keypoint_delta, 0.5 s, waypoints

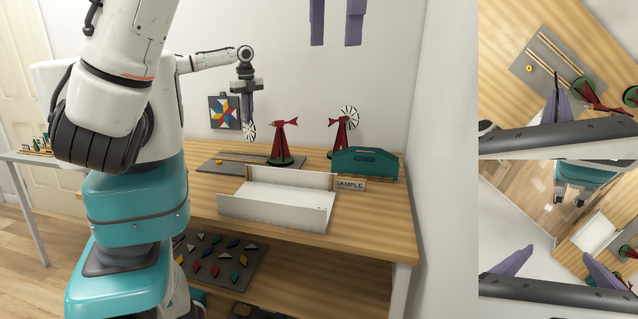R 168 10 581, 0 100 0, -18 0 98, 128. L 17 308 1210, 0 100 0, 89 0 45, 5. Base. Camera 1311, -3 37 93, 100 7 0

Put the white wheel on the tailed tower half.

L568482484497500492502500508
